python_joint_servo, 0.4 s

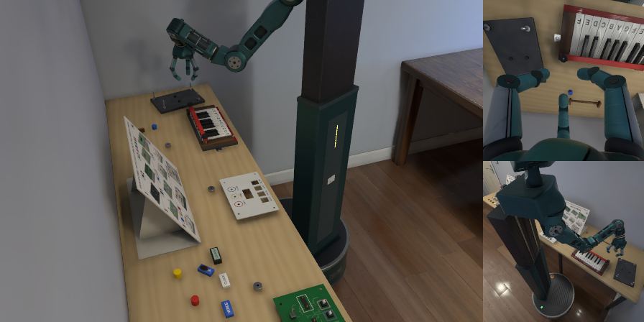R joints -37 32 91 -44 -111 -117, 488 220 203, 0 -1 -100, -69 73 -1, 53, tips 0 -35 152, 30 17 153, -30 17 152. Torso joints 756. Base. Camera -978 1177 954, 62 -53 -58, -67 -74 -3
arm.servo_j([-0.651, 0.564, 1.580, -0.761, -1.938, -2.039])
arm.gripper.move(0.053)
arm.move_thumb(0.000, -0.035, 0.152)
arm.move_index(0.030, 0.017, 0.153)
arm.move_middle(-0.030, 0.017, 0.152)
torso.move(0.756)
base.move(0.000, 0.000, 0.000)

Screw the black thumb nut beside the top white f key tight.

finish()
